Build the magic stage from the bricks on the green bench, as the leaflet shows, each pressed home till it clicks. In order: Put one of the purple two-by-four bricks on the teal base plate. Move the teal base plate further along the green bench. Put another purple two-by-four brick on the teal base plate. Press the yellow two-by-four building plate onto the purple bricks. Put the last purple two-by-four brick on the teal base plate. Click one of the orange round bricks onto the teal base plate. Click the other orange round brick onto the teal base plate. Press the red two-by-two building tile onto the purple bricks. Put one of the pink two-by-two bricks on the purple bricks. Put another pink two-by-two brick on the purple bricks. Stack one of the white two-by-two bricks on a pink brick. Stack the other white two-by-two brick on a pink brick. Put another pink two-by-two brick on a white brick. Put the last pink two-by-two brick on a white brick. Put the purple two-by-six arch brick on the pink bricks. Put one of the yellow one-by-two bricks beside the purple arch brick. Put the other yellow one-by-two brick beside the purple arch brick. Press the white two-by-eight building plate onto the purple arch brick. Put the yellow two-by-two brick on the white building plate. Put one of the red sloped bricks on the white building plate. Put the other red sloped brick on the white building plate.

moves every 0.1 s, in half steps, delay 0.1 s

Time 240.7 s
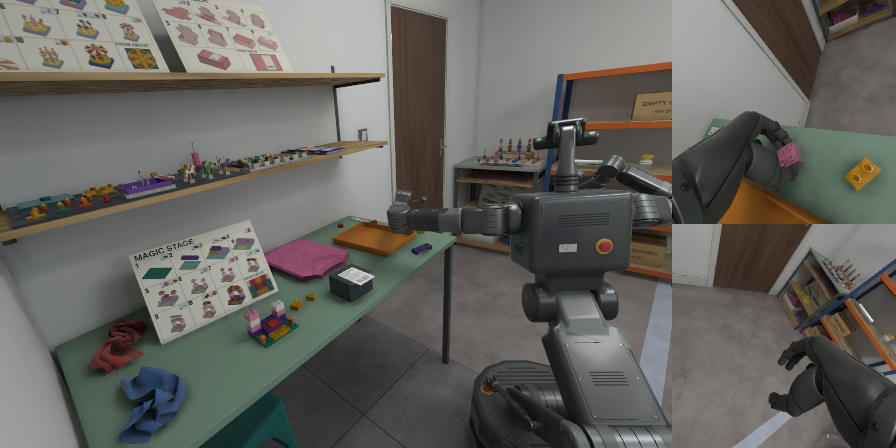C519 R761627592500600500509500600044t515517625i524576625m506576625r490540566l479539560e811615521 L574655652500600500497500400029t515478625i524434626m506434626r490460566l479461559e552608551

Lt502473493i498512496m500509496r500500497
Lt503472491i498513495m500511495l501500497
Li498514496r500500497
L500486498t503474492r500500497l501499498
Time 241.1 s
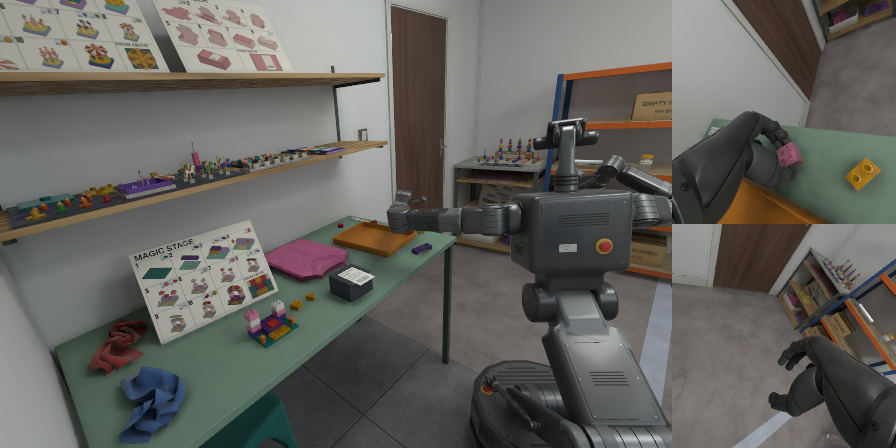C519 R761627593500600500509500600044t515517625i524576625m506576625r490540566l479539560e811615521 L574655652500600500497500400026t515476624i524435625m506434625r490460564l479461557e552608551

L498466496m499512496r500500497l500500498
L479450485500496500500i498515495r500500497l500500498
L450448464500492500500
L426452449500488500500r500499497l500499498
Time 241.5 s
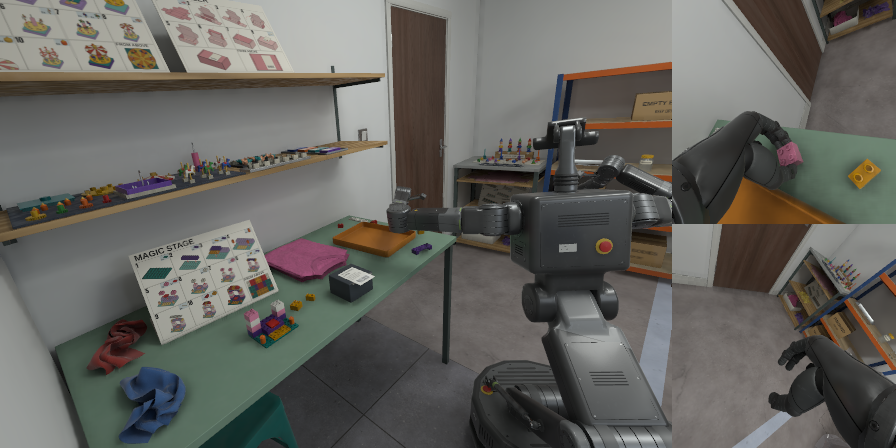C519 R761627593500600500509500600044t515517625i524576625m506576625r490540566l479539560e811615521 L573650651500600500498500400026t515475624i524435626m506434625r490460560l479460554e552606551

L413460440500488500500
L409468438500486500500
L409470438500486500500r500499498l500499499
L409470440500486500500
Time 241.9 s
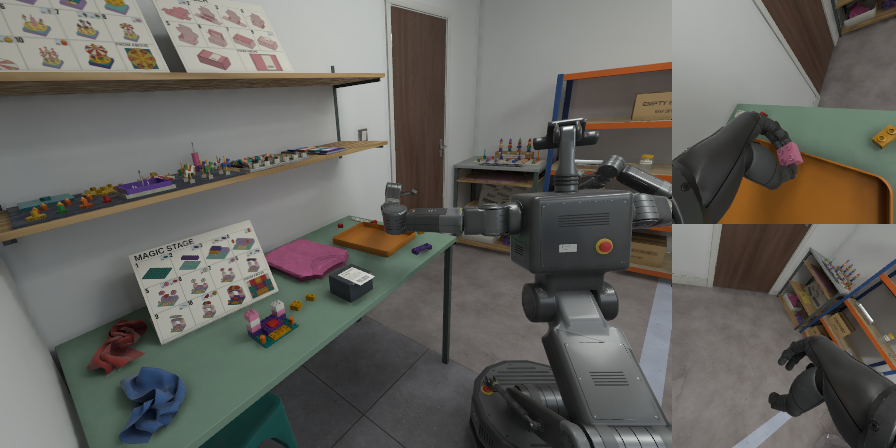C519 R761627592500600500509500600044t515517625i524576625m506576625r490540566l479539560e811615521 L557642640499600500506500400026t515475624i524435626m506434625r490459558l479459552e546603539

L411470440500488500500
L419472446500488500500m500512495r500498499l500499499
L436478455500490500500
L452482466500492500500
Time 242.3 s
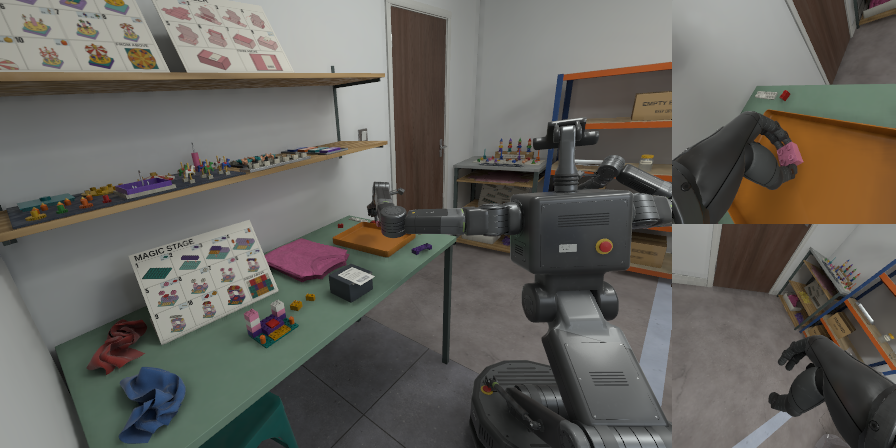C519 R761627592500600500509500600044t515517625i524576625m506576625r490540566l479539560e811615521 L539637629500600501515501401026t515475624i524435626m506434625r490458556l478458551e542600527

L467486475
L479490485500498500500
L492494492
hold
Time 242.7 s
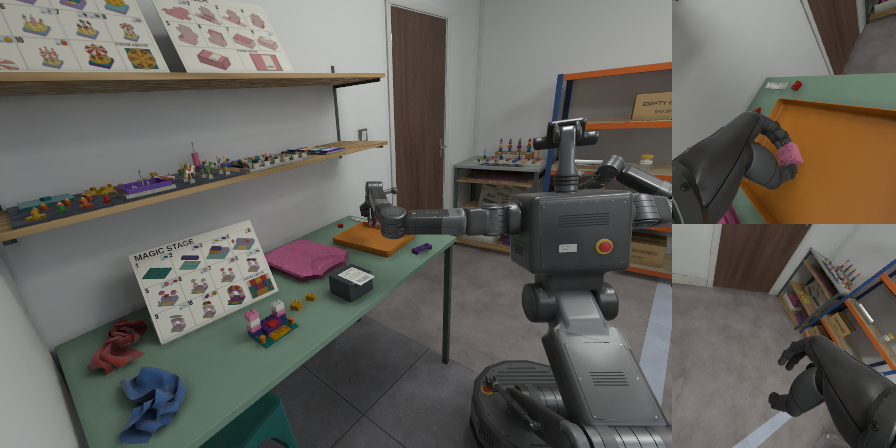C519 R761627592500600500509500600044t515517625i524576625m506576625r490540566l479539560e811615521 L531635624500600501519501402026t515475624i524435626m507434625r490457556l478458551e541599523

hold
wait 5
B499502504
Lt504474492m499512495 B495506515
L500498498 B489512530
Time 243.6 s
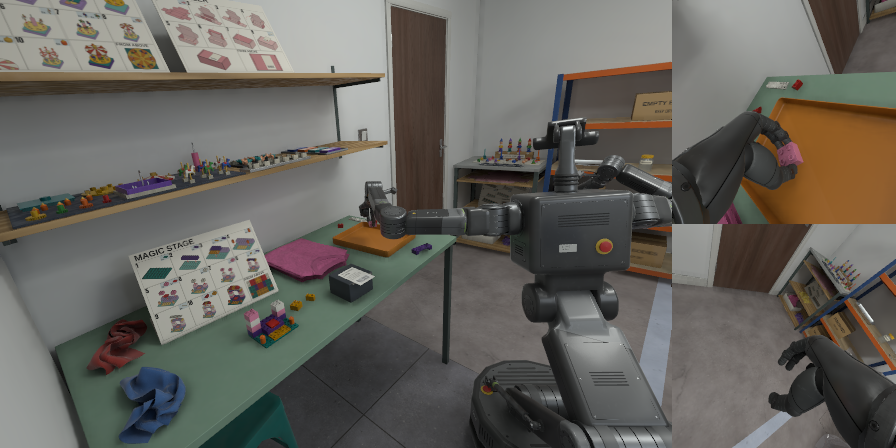C519 R760627593500600500509500600044t515517625i524576625m506576625r490540566l479539560e810615522 L530634623500600500519501402026t515475624i524435626m507434625r490457556l478458551e541599522

B483518545
B479523557
B476526566
B474527570
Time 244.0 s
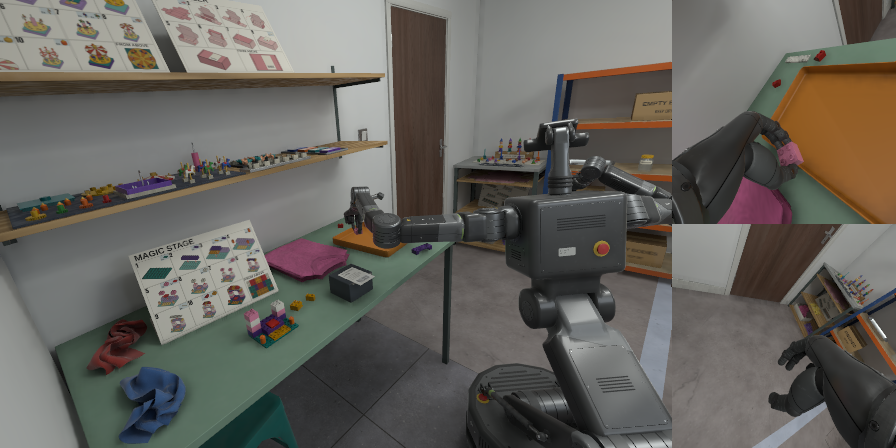C519 R739627596500600500496500600044t515517625i524576625m506576625r490540566l479539560e798615532 L507634598499600500531501405026t516476624i524435626m506434625r490457556l478458551e530599499

B474527569
B476526565
B479523559
B483518547
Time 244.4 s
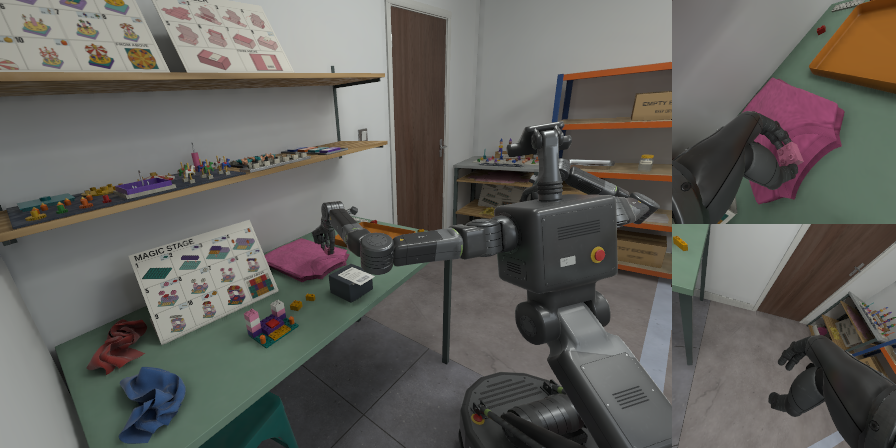C519 R703627596500600500476500597044t515517625i524576625m506576625r490540566l479539560e773615546 L475635550500600501550501414026t516476624i524435626m506434625r490457556l478458551e518599458

B488513533
B494507517
hold
hold
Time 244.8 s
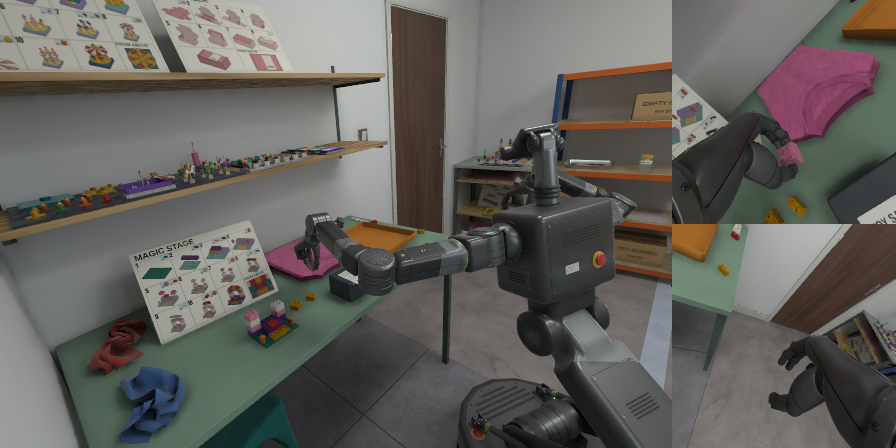C519 R684626593500600501465500594044t515517625i524576625m506576625r490540566l479539560e760615550 L464634523500600501559501419026t516476624i524435626m506434625r490457556l478458551e516599436

hold
hold
L500498496
hold
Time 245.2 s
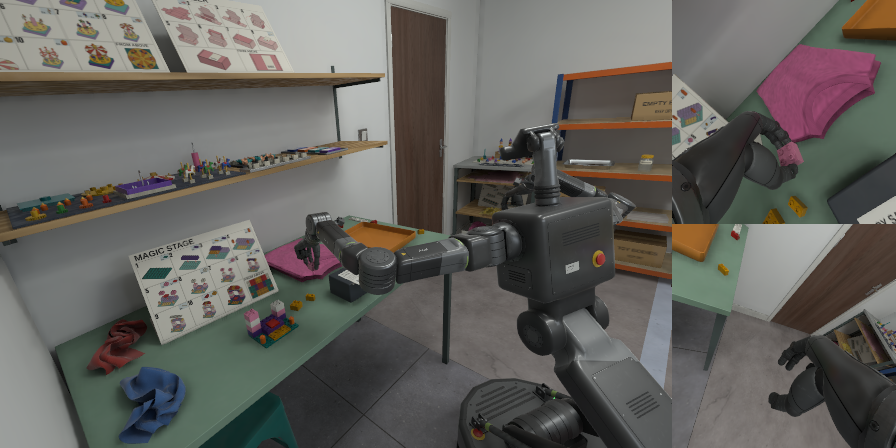C519 R685627594500600500466500594044t515517625i524576625m506576625r490540566l479539560e760615551 L464635524500600500559501419026t516476624i524435626m506434625r490457556l478458551e516599437

hold
L500496496
L491496480500498500500
L480496461500494500500
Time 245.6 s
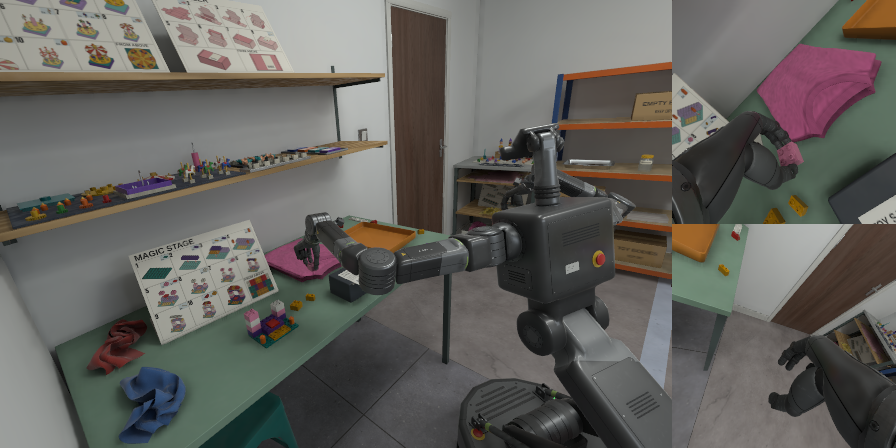C519 R685627594500600500465500594044t515517625i524576625m506576625r490540566l479539560e760615551 L463635523500600500559501419026t516476624i524435626m506434625r490457556l478458551e516599436

L465494438500492500500
L454492420500490500500
L448492408500488500500
L448494406500488500500
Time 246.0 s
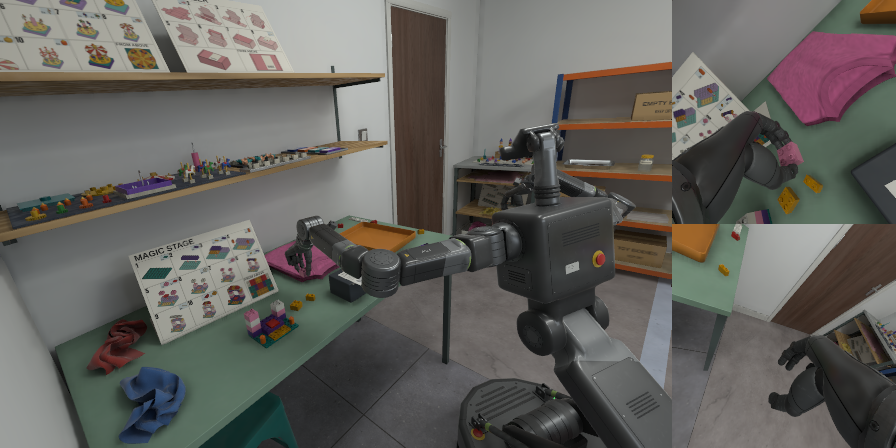C519 R685627594500600500465500594044t515517625i524576625m506576625r490540566l479539560e760615551 L456634510500600500564500423026t516476624i524435626m506434625r490457556l478458551e518598431

L446494406500488500500
L446492406500488500500
L448492408500488502500
L450492412500488502500
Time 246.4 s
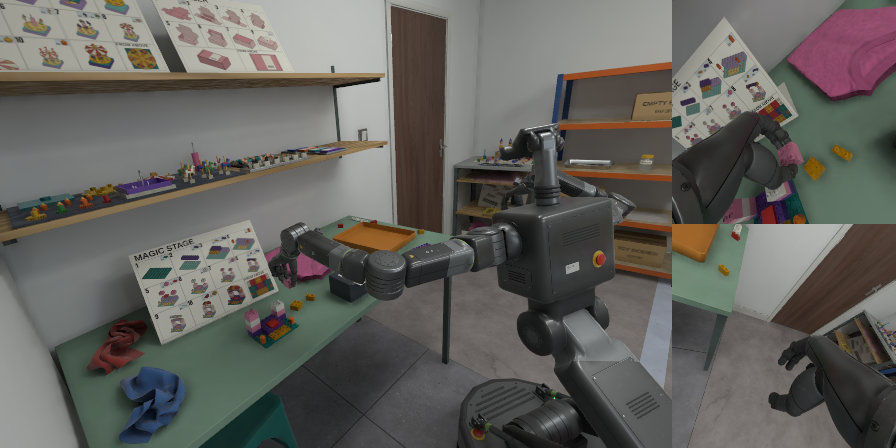C519 R685627594500600500466500594044t515517625i524576625m506576625r490540566l479539560e760615551 L444633492500600501570500429026t516476624i524435626m506434625r490457556l478458551e520596426

L459498428500490500500
L469504445500492500500
L485514471
L495518488t502474491
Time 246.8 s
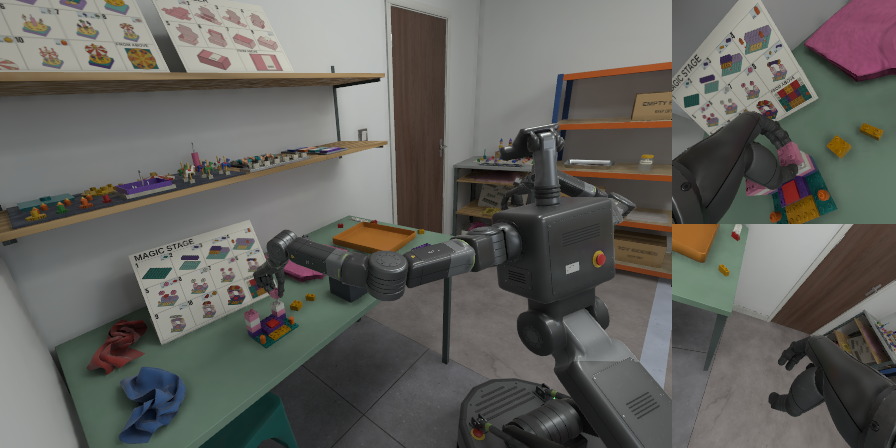C519 R685627594500600500466500594044t515517625i524576625m506576625r490540566l479539560e760615551 L436634478500600501574501433026t516476624i524435626m506434625r490457556l478458551e521596424

L502514498
hold
hold
L502496500500498500500
